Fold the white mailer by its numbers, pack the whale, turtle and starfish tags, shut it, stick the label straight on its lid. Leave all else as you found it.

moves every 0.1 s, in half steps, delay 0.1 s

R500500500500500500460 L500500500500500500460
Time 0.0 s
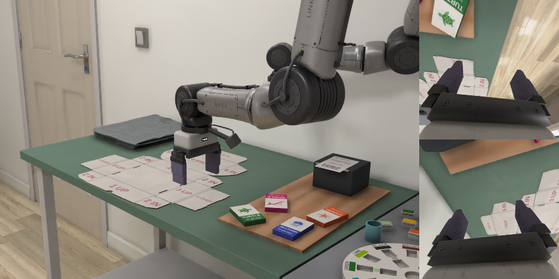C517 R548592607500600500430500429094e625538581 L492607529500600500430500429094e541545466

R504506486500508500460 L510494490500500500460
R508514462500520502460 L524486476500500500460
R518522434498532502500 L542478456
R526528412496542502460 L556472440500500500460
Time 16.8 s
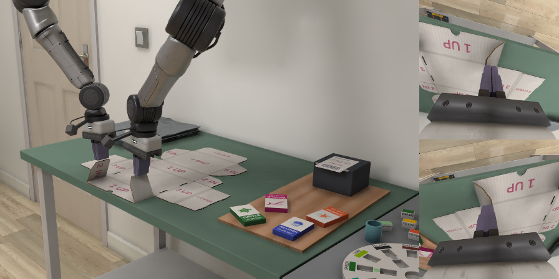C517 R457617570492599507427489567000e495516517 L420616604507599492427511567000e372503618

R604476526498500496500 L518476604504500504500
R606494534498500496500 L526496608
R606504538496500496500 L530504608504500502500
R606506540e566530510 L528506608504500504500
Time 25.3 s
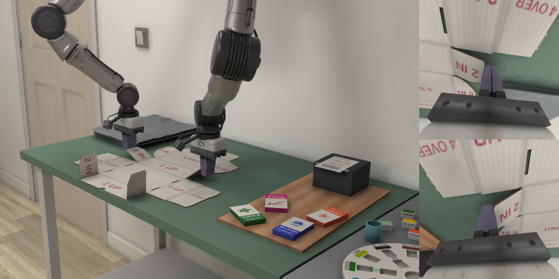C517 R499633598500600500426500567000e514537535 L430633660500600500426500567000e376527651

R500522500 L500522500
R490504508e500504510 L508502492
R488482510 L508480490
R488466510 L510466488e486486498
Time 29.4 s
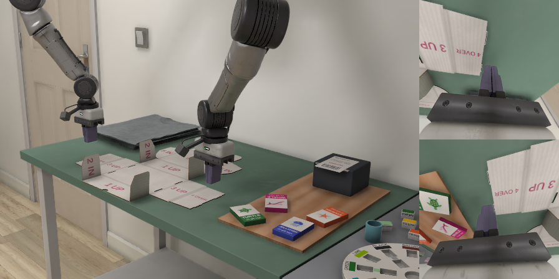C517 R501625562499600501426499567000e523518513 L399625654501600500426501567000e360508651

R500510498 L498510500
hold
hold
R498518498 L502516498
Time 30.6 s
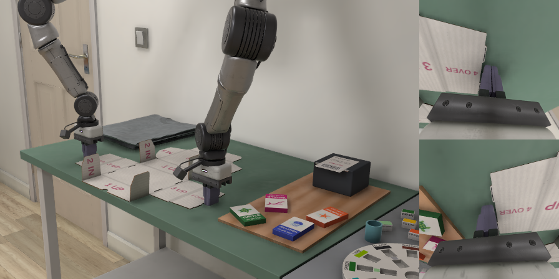C517 R500637561500600500426500567000e519524518 L399637652500600500426500567000e367516649

R490496508 L510498490
R492484506 L508484492500500500500
R492474506 L506474494
R500488500 L498488500
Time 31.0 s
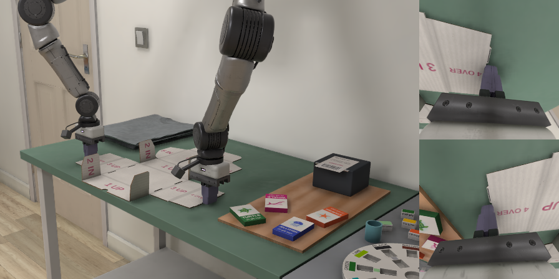C517 R500635562501600499425501567000e518522517 L400635652499600501426499567000e365514648

R506510494 L492510508
R508518494e512508506 L494518508
R502514500 L500514500
R494506506 L506508490
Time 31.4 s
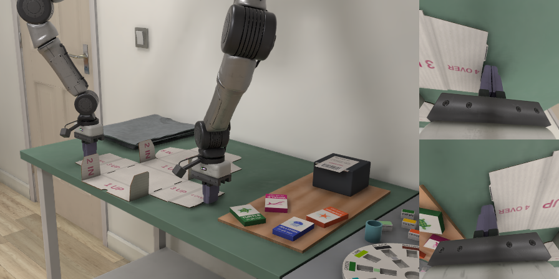C517 R501637561500600500426500567000e520524518 L399636653500600500426500567000e366516649

R486500510 L510500490
R490492506502500504500 L510492492498500498500
R490482508506500508500 L510484492494500492500
R488474508512500514500 L510476490488500486500
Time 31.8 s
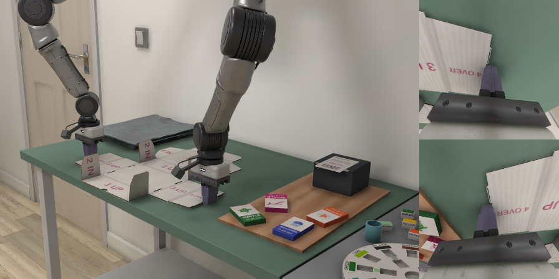C517 R500636562499600501426499567000e520523517 L400636652500600499426501567000e366515649

R488470510518500520500 L510470490482500480500
R486464514520500522500 L514464488480500478500
R482456518520500522500 L520458484480500478500
R476452522516500516500 L524452478484500482500
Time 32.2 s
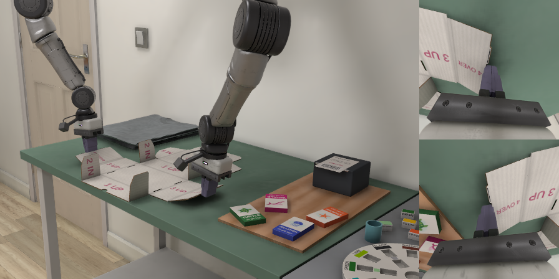C517 R498629563486598512427482566000e529518513 L402629650513598488427518566000e360509662

R472448526512500510500 L528448474490500488500
R462446532506500506500 L534446468
R458448538500500502500 L542448460e490478468
R450450544492498494500e452502502 L550450454506500508500e500486432
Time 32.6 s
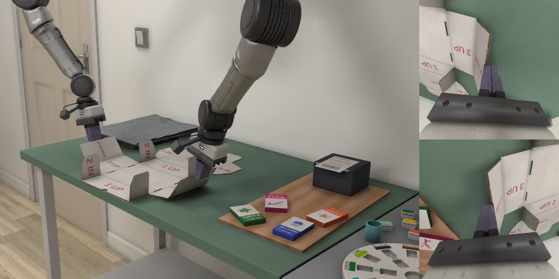C517 R492618569480596518429473565000e527515510 L408618644520596482429527565000e357503661

R446454548486498484500e424510510 L554454450514500516500
R440462552482500480500e400518522 L558464446518500520500
R434472560482502480500e390524536 L562472442520498520500
R430484566484500482500e390528552 L570484440518498518500e552524404
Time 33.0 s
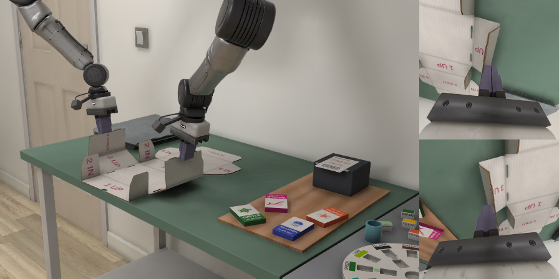C517 R480609579491599508426488566000e508518515 L419609634508599492426512567000e362503636

R436492558488500486500e406526554 L566492444514500514500e542540460
R486494514492500492500e468506516 L514496492508500508500e502530540
R544496462e534484472 L458496540e462508606
R572506434e568474454 L430506564e454496642
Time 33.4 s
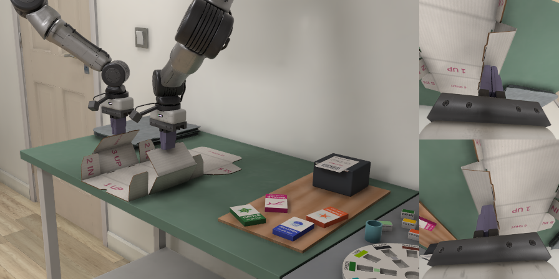C517 R473607586500600500426500567000e500519518 L426607628500600500426500567000e363508641

R576516432e574476460 L426516568e466494640
R572524436e570478468 L428524566e478488608
R562520444e560480474 L436522558e484482572
R538492464e538476478 L458498534e486480552
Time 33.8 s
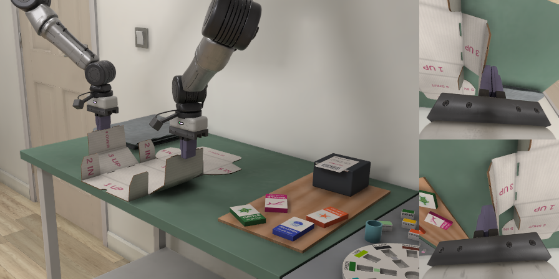C517 R488611572499600500426500567000e515515511 L411611642500600500425500567000e358506664

R510460490e514476482 L478470508e488478546
R478452520e484488494 L486458482e492480536
R456462540500498498500e460504508 L486462464500502500500e496488528
R444478552500486498500 L484476450500514500500e504504520
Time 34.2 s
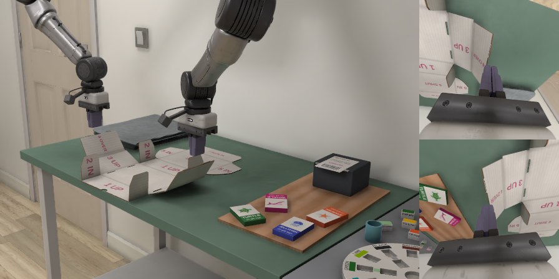C517 R489604572499600500425500567000e513512509 L406605642500600500426500567000e356502673

R440490554500472500540 L486492444500528500500e510518514
R440496556500456500540 L490500440500544500500e512524500
R438496556500444500540 L490502438500558500500e512524488
R438496556500436500540 L488502438500564500500
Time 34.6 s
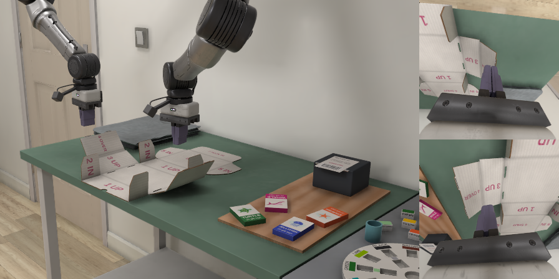C517 R476602583500600500411500546000e506521518 L403603629500600500445500583000e358506673

R440496556500434500540 L490504438500564500500
R440498556500436502540 L490506438500564502500
R440504552500438502534 L492510438500564502500
R448526546500436500500 L494518440500564500500
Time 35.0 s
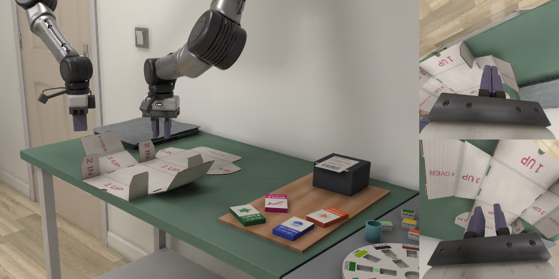C517 R462601595500600500400500499030e501531530 L401604616500600500490500600000e361511667

R460550536500436500500 L496524444500564500500
R478568522500436500500 L500528446498564500500e532540478
R492578510500436502500 L504532448498564500500e536544478
R498578502500436502500 L504534454500564500500e536540478
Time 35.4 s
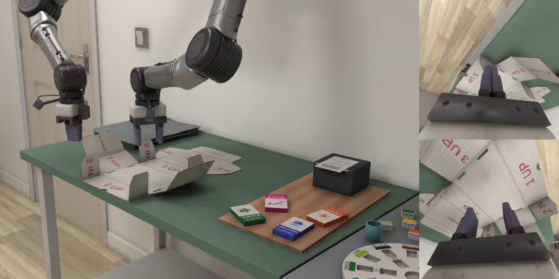C517 R455612602501600500412500453050e504540543 L400610604500600500538500593000e367519662

R498572500500442502500 L502530460500558502500e532536478
R498560500500464502500 L500522468500536502500
R500546502 L502516476
R498524500 L500508488
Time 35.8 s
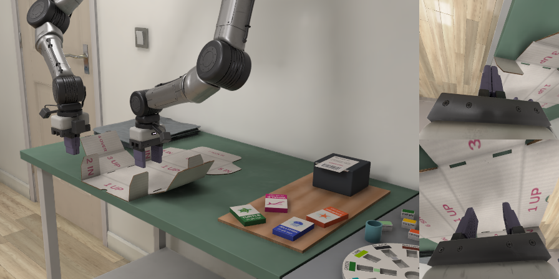C517 R455627602500600500433500425050e507545551 L401616596500600501567500574000e373525657

R498508500500500500500 L500504496
hold
hold
R498522500500502500500 L498518506
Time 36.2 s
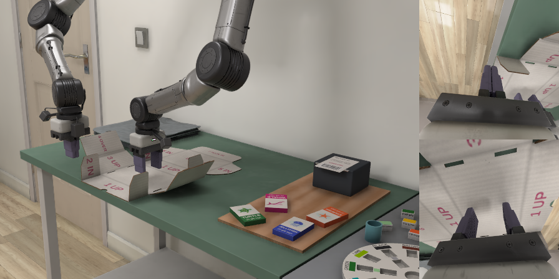C517 R454629602500600500433500425050e507545552 L401616595500600500567500574000e373525657

R496542500 L498538510500502500500
R498538504 L502540512
R500524502 L506530508
R498514498 L512518512
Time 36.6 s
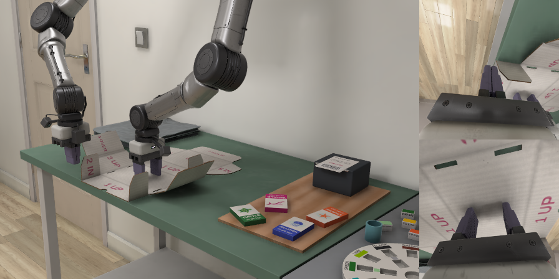C517 R454636603500600500433500426050e505546556 L401623596500600501567500574000e376528656

R498510498 L518506520
L518492522
L516480520
L520478526
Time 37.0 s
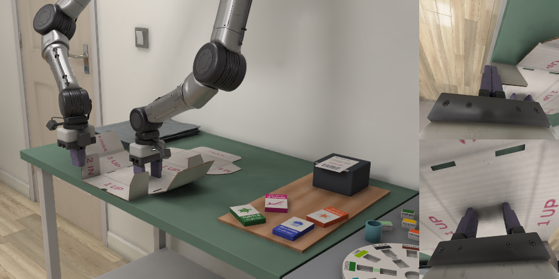C517 R454636603500600500433500426050e505546556 L404623599500600500567500574000e375528659

L526478530
L530480536
R500510500 L532482538
L536490542e506504532
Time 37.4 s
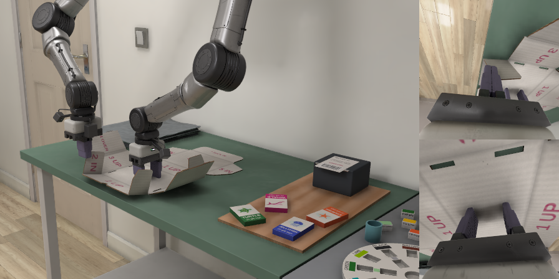C517 R454636603500600500433500426050e505546556 L409618605499600500568501574000e374527664

L538496542
L540504546
L540508546
L538514544
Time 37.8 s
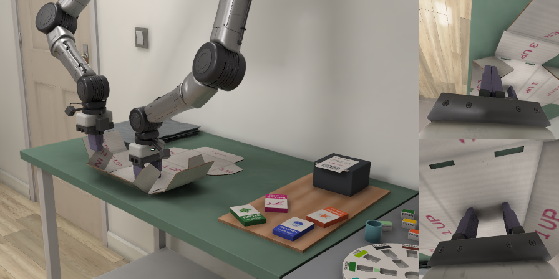C517 R454636603500600500433500426050e505546557 L417616613500600500567500574000e376528670

L532518540
L526520534
L522522530
L514520520
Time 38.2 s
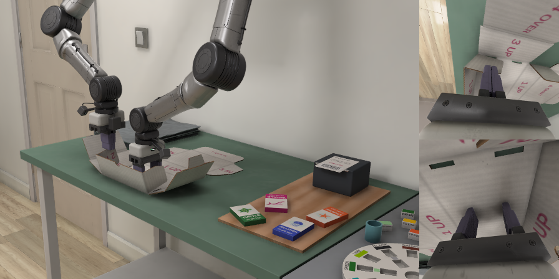C517 R454636603500600500433500426050e505546556 L423619620500600500567500574000e378530673

R500504500 L508516512
R500480500 L500510506
R500446500e514494474
R496416498e516488462 L496506500
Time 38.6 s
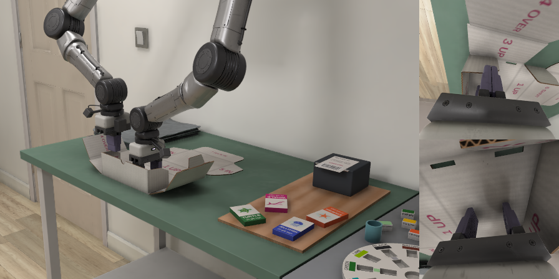C517 R454633603500600500433500426050e506546554 L425620623500600500567500574000e379531674

R492404494e508484458
R474416480e490480460
R452438464e476480466
R438474452
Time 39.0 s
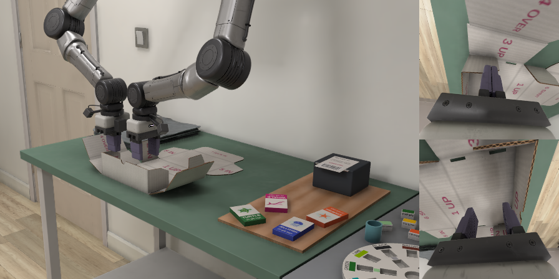C517 R450615600500600500433500426050e505542545 L425620622500600500567500574000e379531674

R434510454500500500460
R454550470500500500460
R480572488500500500460
R498570498
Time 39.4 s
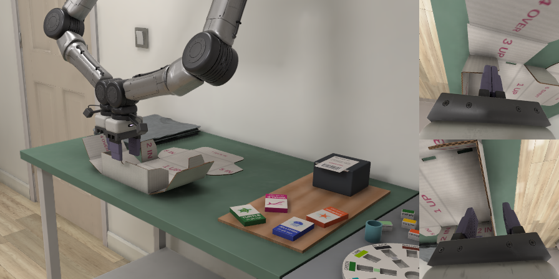C517 R439620592500600500433500426050e498541548 L425620622500600500567500574000e379531674

R500554498
R500530500500500500460
hold
hold
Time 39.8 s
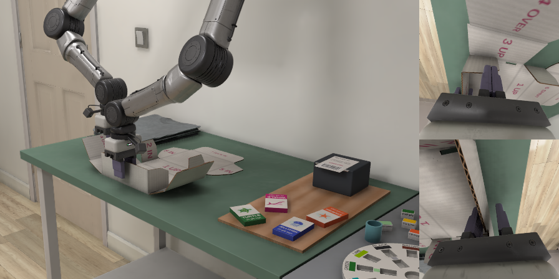C517 R439630592500600500433500426018e497542552 L425620622500600500567500574000e379531674

hold
R500500498
hold
hold
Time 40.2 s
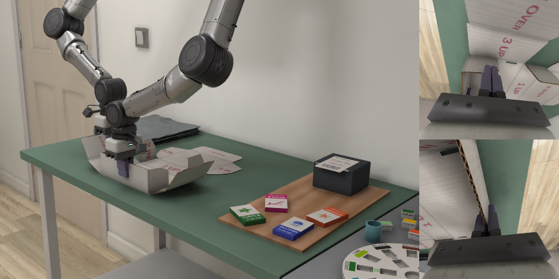C517 R439630592500600500432500427003e497542552 L425620622500600500567500574000e379531674

L516488518
L532468536
L550466554
L562476568
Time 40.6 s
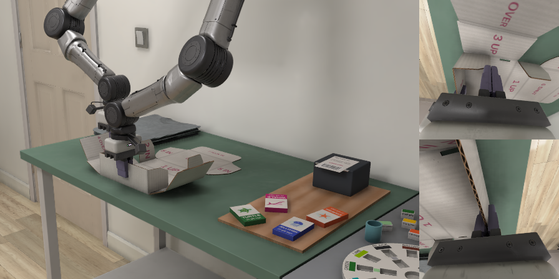C517 R439630592500600500433501426003e497542551 L429616627500600500567500574000e379531679

L570486576e528512550
L572494578
L572500580
L570504574
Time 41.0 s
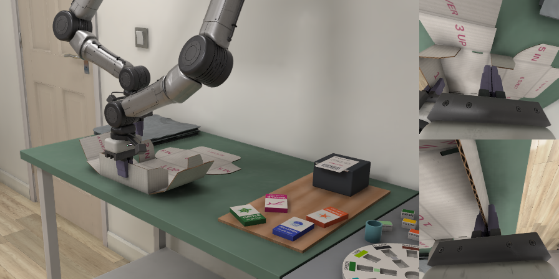C517 R439630592500600500433501426003e497542551 L444613644500600500567500574000e386534689

L556522562
L540542544
L520550522
L502546502
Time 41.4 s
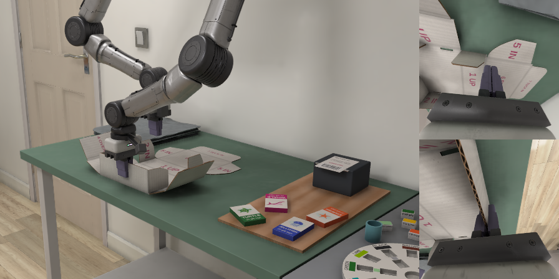C517 R439630592500600501433501426003e497542551 L455619656500600500567500574000e393537692

L484530482
L474512472
L474494474
L478482476
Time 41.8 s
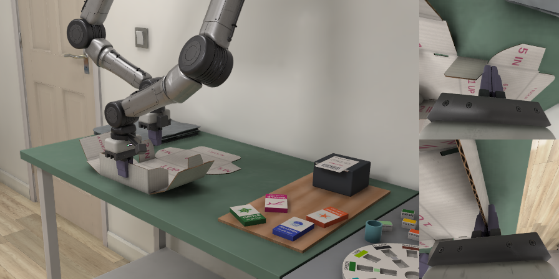C517 R439630591500600500434500425003e497542551 L452624652500600501567499574000e392537689

R502500506500504500500 L476476474
L472476468
R502500506 L468480466
L466484462
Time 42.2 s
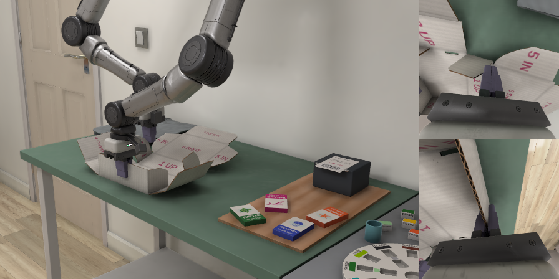C517 R438630591499600499434499425003e497542551 L448619648500600501567499574000e387535687

L462490460
L460496456498500500540
L460502458498500500540
L460506460500500502540
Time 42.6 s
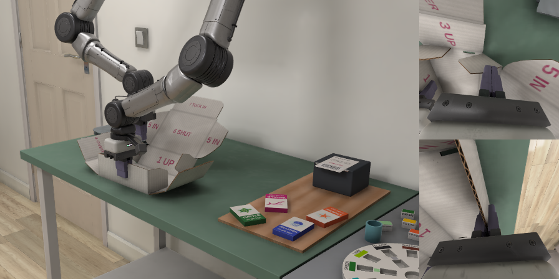C517 R438630591499600499434499425003e497542551 L441617639501600500567499574000e383533683

L464510462500500502540e492496482
L470512466500500500540
L478510474500500500540
L484510482500500500540
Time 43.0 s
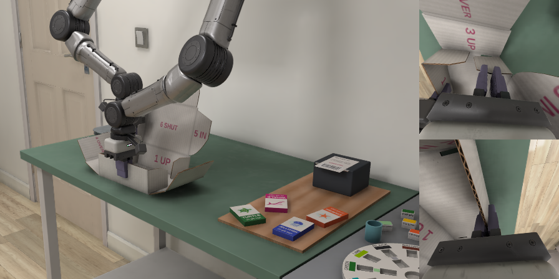C517 R438630591500600500434499425003e497542552 L434618632500600501567499574019e381532679

L488508488500500500540
L488508490500500502537
L488510490
L488510490
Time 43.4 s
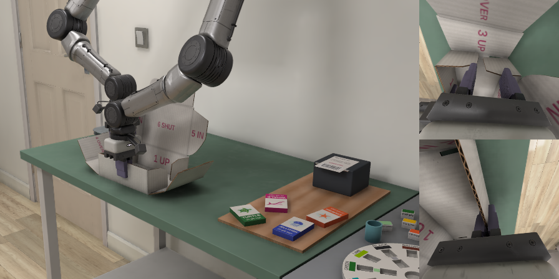C517 R438630591500600500433499425003e497542552 L431619628500600501567499574055e380531677

L488510490
L490510492
L494514496
L498518500
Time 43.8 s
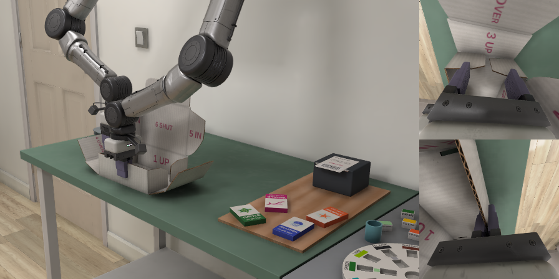C517 R439630592500600500433500425003e497542552 L428619625500600501568499574070e379531675

L502516504498500500500
hold
hold
R502500502500502500540
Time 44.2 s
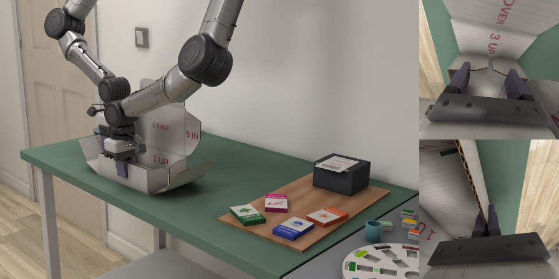C517 R438630592500600500433500426003e497542552 L428620625501600500568499574069e379531675

R502500502500502500540
R502500502500502500540
R502500500500502500540
R502500500500500500540
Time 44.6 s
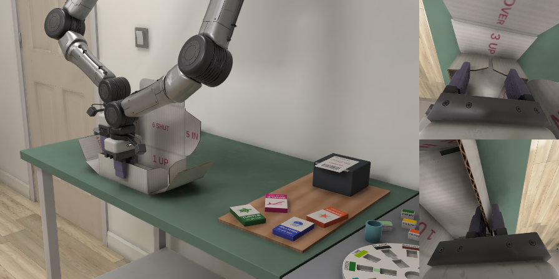C517 R438630592500600500433500426025e497542552 L428620625500600500568500574069e379531675

R502500500498500500540
R504500500500500500536
R502500500500500500500
hold
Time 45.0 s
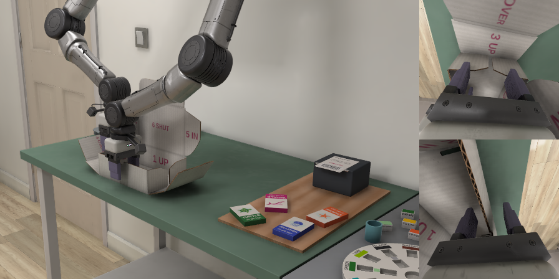C517 R439630592500600500433500426061e497542552 L428620625500600500568500574069e379531675

hold
hold
hold
R502494500
R502472500
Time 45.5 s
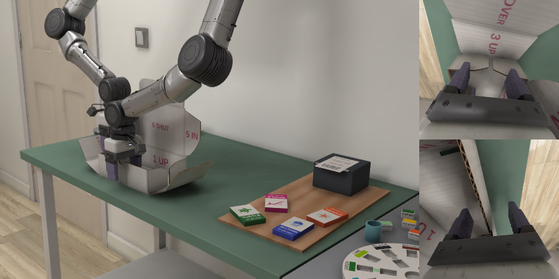C517 R438629592500600500433500426070e497542551 L428620625500600500568500574069e379531675

R502446498500502500500
R506422496500512500500e512484458
R514410492500522500500e512478448
R536422480500536498500e520470434
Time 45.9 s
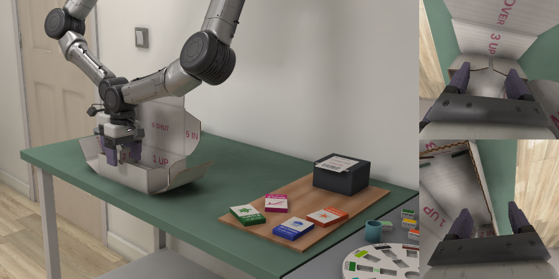C517 R439614591499600500427499432070e499539543 L428620625500600500568500574069e379531675

R562442468500548498500e532466426
R580464458500552498500e546462426
R588480454500552500500
R592488454500552500500
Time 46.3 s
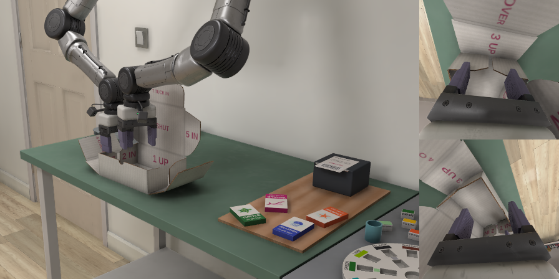C517 R454605583499600500407499463070e508531527 L428620625500600500568500574069e379531676

R592488454500552498500
R592492454500552498500
R592498454500552498500
R592502454500552500500e560456458
